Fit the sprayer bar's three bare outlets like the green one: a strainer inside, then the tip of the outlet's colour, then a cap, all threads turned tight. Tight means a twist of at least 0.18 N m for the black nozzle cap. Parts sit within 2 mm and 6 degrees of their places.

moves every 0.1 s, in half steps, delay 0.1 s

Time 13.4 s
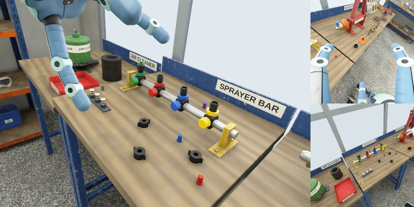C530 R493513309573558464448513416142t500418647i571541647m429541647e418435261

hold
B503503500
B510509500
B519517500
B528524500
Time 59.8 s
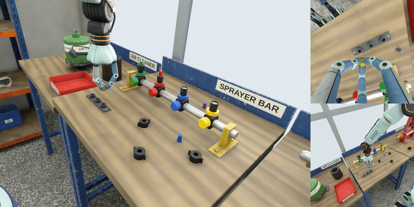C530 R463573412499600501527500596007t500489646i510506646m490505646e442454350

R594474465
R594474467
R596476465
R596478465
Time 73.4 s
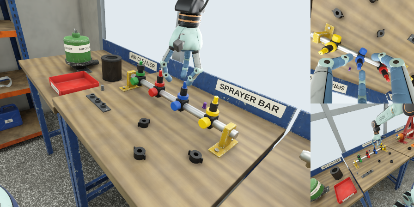C530 R523554390500600500434500575052t500467646i529517646m471517646e464458339

R455536431498464500500
R457538431498464500500
R457540433500466500500
R457544433500466500500
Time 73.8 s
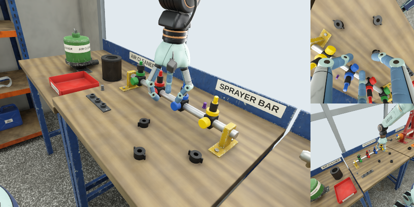C530 R513561375501600500416500555052t500467646i529517646m470517646e457450331

R457546435498464500500
R459548437498464500500
R459550437498466500500
R464552443500470500500
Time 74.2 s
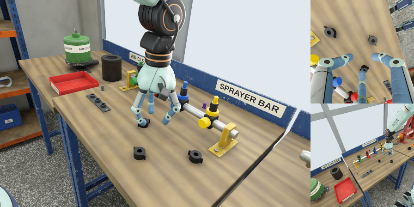C530 R504572361501600500405501531052t500467646i529517646m470517646e454447326

R468554450500474500500
R477544466498482502500
R489530485
R498518496
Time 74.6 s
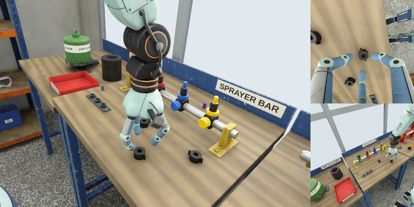C530 R498582352500600500401500515052t500467646i529517646m470517646e456448326

R500510500
R500504500
hold
hold
R500520498500508498500t500501500i499499500m502499500
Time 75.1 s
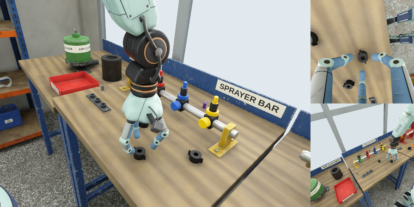C530 R498584352500600500401500515052t500467646i529517646m470517646e457449327

R500540498500516498500t500502500i497498500m504498500
R500538498500514500500t500509497i488493496m512493496
R500524500t500503499i495497499m505498499
R500512500t500510497i488493495m512493495
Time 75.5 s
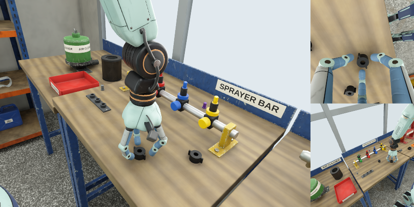C530 R498590352500600500403500522043t500470645i525515645m475514646e461452329

Rt500496502i505503502m495503502
R500500500m493504503
Rt500500502i505504503m495504503
Rt500503501i502502501
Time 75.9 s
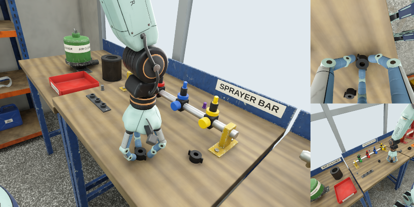C530 R498592352500600500403500523040t500471646i524514645m476513646e462453330

Rt500504500
Rt500505500i501500500
Rt500505500
Rt500504500
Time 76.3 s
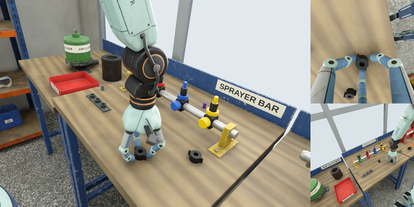C530 R498592352500600500403500523040t500475646i526515646m475515647e462453330

Rt500505500
Rt500505500
Rt500505500
Rt500505500
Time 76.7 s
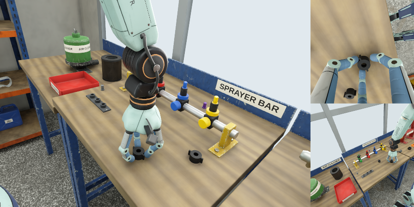C530 R498592352500600500403500523036t500482646i527515646m475515647e462453330

Rt500505500
Rt500505500
Rt500505500
Rt500505500
